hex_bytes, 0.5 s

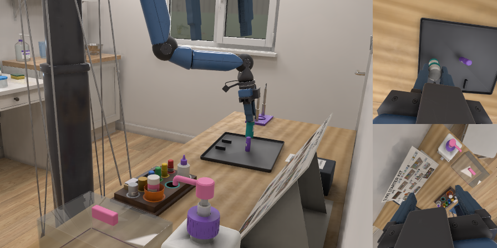R 67 33 694, 12 99 -9, -92 8 -37, 94. L 279 404 1412, 20 98 -10, -45 0 -89, 30. Base. Camera 517, 1 30 95, 100 -4 0

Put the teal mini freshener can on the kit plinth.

8008008008008008000007B3D8B671800800800BBF800800800
